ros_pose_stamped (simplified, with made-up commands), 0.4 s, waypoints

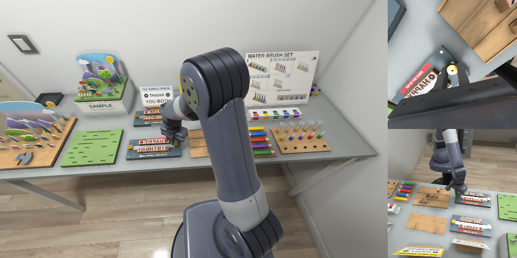R 442 202 43, 0 0 -100, -47 -88 0, 24. Base. Camera 16 149 685, 62 -5 -78, -7 -100 0
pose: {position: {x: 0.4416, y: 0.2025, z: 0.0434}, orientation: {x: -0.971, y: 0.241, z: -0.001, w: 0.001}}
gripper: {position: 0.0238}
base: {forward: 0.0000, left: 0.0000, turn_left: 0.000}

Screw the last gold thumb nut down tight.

pose: {position: {x: 0.4421, y: 0.2031, z: 0.0438}, orientation: {x: -0.756, y: 0.654, z: 0.001, w: 0.002}}
gripper: {position: 0.0000}
